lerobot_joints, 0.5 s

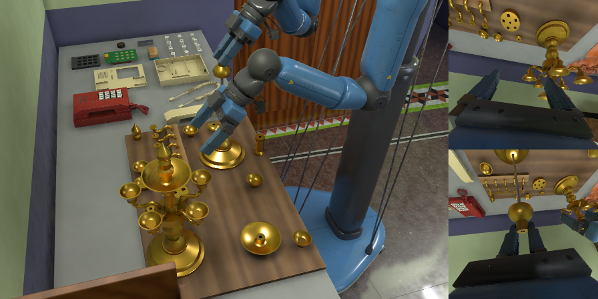R joints -44 -3 138 -21 -98 23, 419 -4 366, 65 12 -75, -18 98 0, 23. L joints 0 -5 125 0 -78 0, 527 216 293, 66 0 -75, 0 100 0, 94. Torso joints 818. Base. Camera 690 1000 955, -20 -72 -66, -96 27 0
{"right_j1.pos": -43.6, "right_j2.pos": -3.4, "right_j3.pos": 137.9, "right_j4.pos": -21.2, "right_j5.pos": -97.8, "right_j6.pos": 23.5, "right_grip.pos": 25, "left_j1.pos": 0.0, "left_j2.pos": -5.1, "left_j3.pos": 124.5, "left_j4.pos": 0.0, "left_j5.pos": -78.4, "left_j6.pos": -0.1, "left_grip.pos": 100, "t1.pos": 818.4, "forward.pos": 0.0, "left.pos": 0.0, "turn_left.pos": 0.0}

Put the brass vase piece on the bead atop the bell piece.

{"right_j1.pos": -43.5, "right_j2.pos": -8.8, "right_j3.pos": 131.6, "right_j4.pos": -20.8, "right_j5.pos": -87.0, "right_j6.pos": 27.6, "right_grip.pos": 0, "left_j1.pos": 0.0, "left_j2.pos": -5.1, "left_j3.pos": 124.6, "left_j4.pos": 0.0, "left_j5.pos": -78.4, "left_j6.pos": -0.1, "left_grip.pos": 100, "t1.pos": 818.4, "forward.pos": -0.2, "left.pos": 0.2, "turn_left.pos": 0.0}
